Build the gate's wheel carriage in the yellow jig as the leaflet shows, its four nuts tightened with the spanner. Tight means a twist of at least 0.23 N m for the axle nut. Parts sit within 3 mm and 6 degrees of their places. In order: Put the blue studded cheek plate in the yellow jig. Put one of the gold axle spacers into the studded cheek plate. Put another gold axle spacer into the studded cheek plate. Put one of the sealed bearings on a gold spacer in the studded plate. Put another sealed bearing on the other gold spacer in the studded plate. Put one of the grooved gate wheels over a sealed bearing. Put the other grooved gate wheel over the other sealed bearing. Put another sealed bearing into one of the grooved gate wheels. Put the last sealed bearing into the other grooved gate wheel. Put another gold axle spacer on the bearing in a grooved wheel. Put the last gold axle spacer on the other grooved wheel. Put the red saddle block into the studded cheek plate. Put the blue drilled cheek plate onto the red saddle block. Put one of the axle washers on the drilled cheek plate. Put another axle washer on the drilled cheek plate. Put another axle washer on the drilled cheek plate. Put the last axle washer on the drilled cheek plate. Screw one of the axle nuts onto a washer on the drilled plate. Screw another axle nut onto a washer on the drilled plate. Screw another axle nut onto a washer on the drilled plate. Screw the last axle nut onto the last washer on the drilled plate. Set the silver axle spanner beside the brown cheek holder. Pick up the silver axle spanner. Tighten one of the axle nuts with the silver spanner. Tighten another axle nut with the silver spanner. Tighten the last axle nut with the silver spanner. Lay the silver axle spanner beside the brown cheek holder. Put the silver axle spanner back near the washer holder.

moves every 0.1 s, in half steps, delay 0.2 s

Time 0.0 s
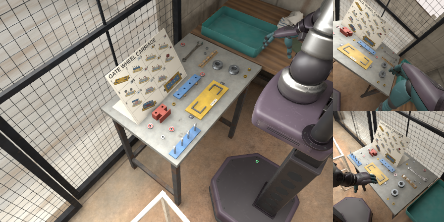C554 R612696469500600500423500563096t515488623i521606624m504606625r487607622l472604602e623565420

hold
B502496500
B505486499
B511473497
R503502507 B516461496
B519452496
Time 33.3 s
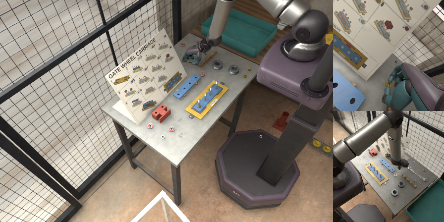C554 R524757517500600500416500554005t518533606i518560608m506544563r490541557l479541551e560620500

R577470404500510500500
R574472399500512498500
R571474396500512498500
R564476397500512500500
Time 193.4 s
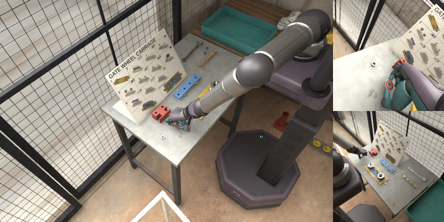C554 R497765417500600500409500541014t518526607i518566608m506544563r490541557l478541551e556636382

R507438507
R521422522500502500500
R536418539500506500500
R558432563500508500500e501426529
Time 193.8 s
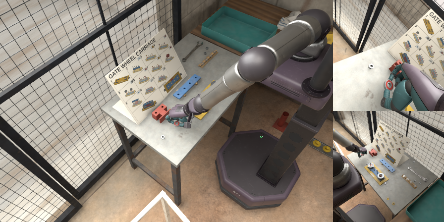C554 R497757418500600500409500541015t518526607i518566608m506545563r490542556l478542551e557630383

R578452580500510500500
R589476594500512500500
R595490599500514500500
R598498602500514500500
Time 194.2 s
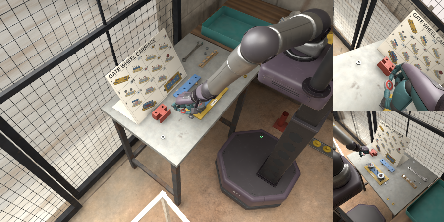C554 R507747429500600500411500546014t518526607i518566608m506545562r490542556l478542551e557617388

R598498604500516500500e459504562
R598500602500514500500e456514566
R598500602500514500500e456524569
R598500602500514500500e455532575
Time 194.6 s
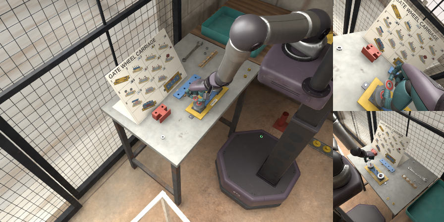C554 R524746447500600500416500554014t518526607i518566608m506545562r490542556l478542551e550614398

R598500602500514500500e454536581
R593500597498514500500e457542584
R586500590498514500500
R569500571500510500500
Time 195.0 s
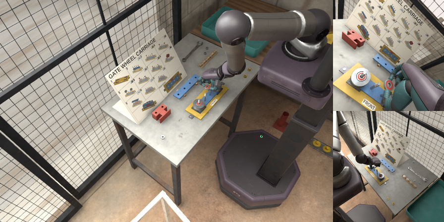C554 R538746462500600500420499560014t518526607i518566608m506545562r490542556l478542551e542619411

R550500551500508500500
R530498527
R514498513
hold
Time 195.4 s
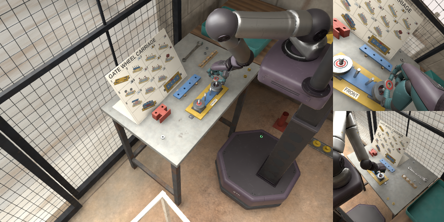C554 R551747476500600500424500565014t518526607i518566608m506545562r490542556l478542551e537625423

hold
hold
R502512500t500511496i502487494r500501500
R504522503t500512495i502487493
R504526503t500513495i502486493
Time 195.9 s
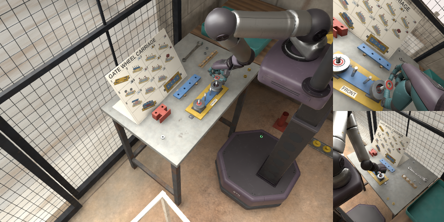C554 R552747477500600500424500565014t518526607i518566608m506545562r490542556l478542551e536626425

R502520502
R502514500t501513495
R502512498
hold
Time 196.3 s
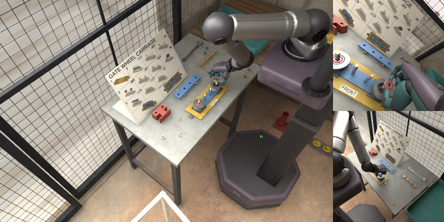C554 R552750477500600500424500565014t517526607i517566608m506545562r490543556l478542551e535630426

Rt501509497i502490495
Rt500503500i500496499
R502500500t500499500i500501500
R502494500t499496501i499503500
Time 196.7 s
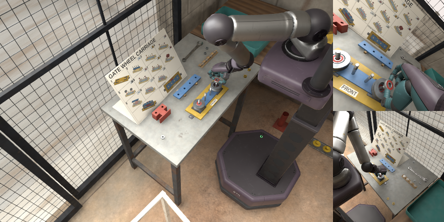C554 R552751477500600500424500565014t517527606i517566608m506545562r490543556l478542551e535631426

R502486500t499494500i499505500
R504478501t499493501i499507500m500499505r500499502l500498504e506484489
R504476501t500503500i500495500m500498512r500497510l501497509e506480491
R506482499t501511500i501495500e503484492
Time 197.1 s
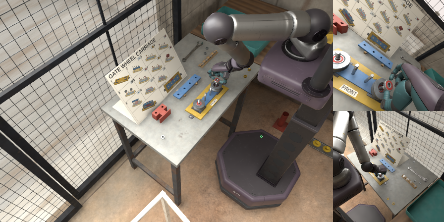C554 R552750477500600500424500565021t517522606i517570608m506545563r490543556l478542551e535631426

R504492501t500507499i500499499
Rt501504498i501496498m500501500r500501500l500501500
Rt500499500i500495500m500501500r500500501l500501500
Ri500496501
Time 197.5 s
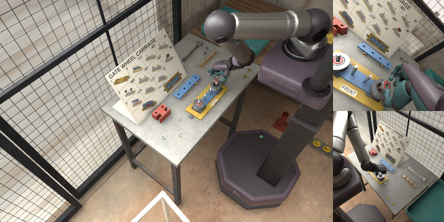C554 R552748477500600500424500565012t517529606i517568607m506543574r490540566l479539559e536628425

Rt500502501i500497501m500500501r500500501
Rt500504500
Rt501504498i501495498m500500499r500500499
Rt500502500i500499500m500500501
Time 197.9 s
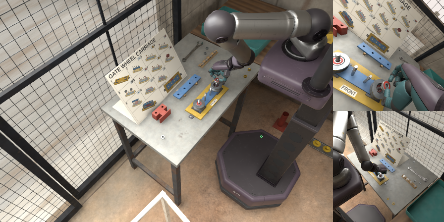C554 R552748477500600500424500565009t517529607i518563608m506544574r490540566l478540559e536628425

Rt501503498i501496498m500500499r500500499l501500499
R502502500t500499500i500499500m500500501r500501500l501499500
R502506500t500499501i500501501r500500501
R502510500r500500501
R502512500
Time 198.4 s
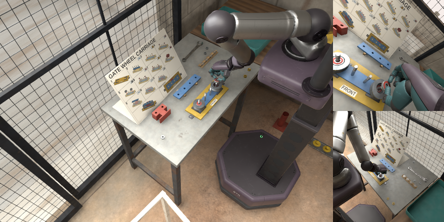C554 R552748477500600500424500565003t518533605i518560607m506544574r490540565l479540559e536628425

R504512499
R504514499
R504518501i499502500
R504520501i499502501
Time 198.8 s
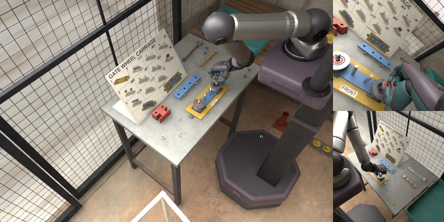C554 R552749477499600500424500565005t518532606i518561607m506544574r490540566l479539559e535630425

R504522501
R504522499
R504526499i499502503
R504526499500500498500t500498503
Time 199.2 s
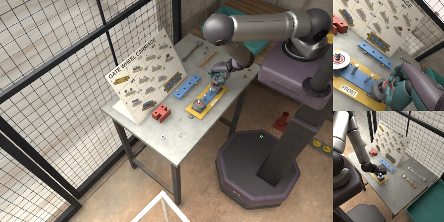C554 R552751477499600500424499565004t518533605i518561606m506544574r490540566l479539559e535631426

R504526501i499502504
R504526501i499503504
R504526499t500497503
R504526499t500497504i499503504
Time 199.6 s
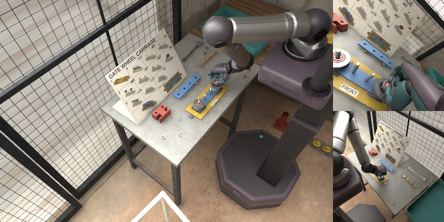C554 R552753477499600500424499566004t518533605i518561606m506544574r490540566l479539559e535634426

R504526499
R504528501i499504504
R504526501t500496504
R504526501
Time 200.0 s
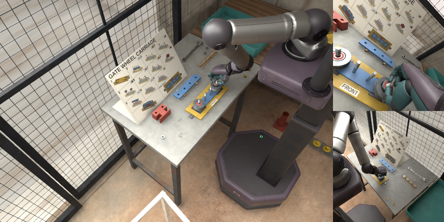C554 R552755477499600500424499566004t518533606i518561607m506544574r490540566l479539559e534636426

R504526501
R504526499t499495504i498505504
R504526499
R504526499
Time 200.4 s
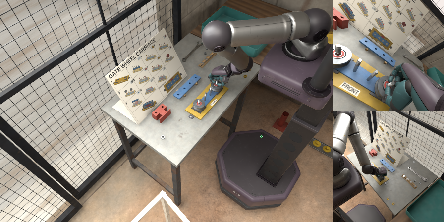C554 R552757477499600500424499566004t518533606i518561608m506544574r490540566l479539559e534638426

R504530499
R504534499t499494504i498506504m499500500e497534493
R502500502500500500500t500494504e500500500
R502498500
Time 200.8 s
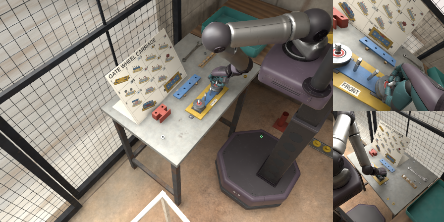C554 R552758477499600501425499566004t517533606i518561607m506544574r490540566l479539559e534639426

R502500500500500498500i498506505
hold
Ri499504502m501500500
hold
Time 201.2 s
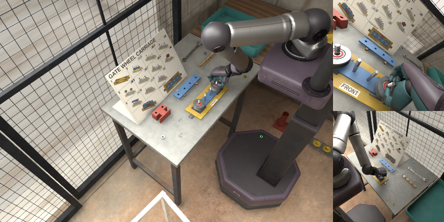C554 R552758477499600501425499566008t517531608i518563609m506544574r490540566l479539559e534639426

R506502499t499492501i498509501
R510478502498496498500t499490501i498511500
R515456505500492498500t499490500
R531452518500480500500t500499498i500502498
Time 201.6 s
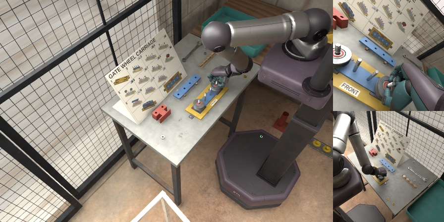C554 R552758477499600501425499566011t517529608i517565610m507544574r490540566l479539559e534638426

R550468527500466500500t501504498i501496498
R565488534500458500500i501495498e489576551
R569500534498454500500t500503499e493598556
R572504533498454500500i500498500e501612555
